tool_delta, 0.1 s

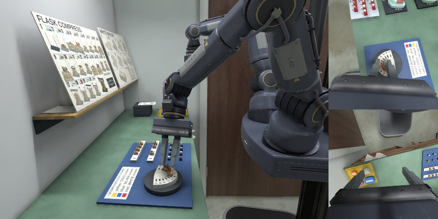R 150 109 1000, 0 100 0, -23 0 -97, 110. L -3 285 471, -18 87 -46, -93 0 37, 20. Camera 368, -1 27 96, 100 5 0

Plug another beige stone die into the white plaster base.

R500500500 L488526484503500496500
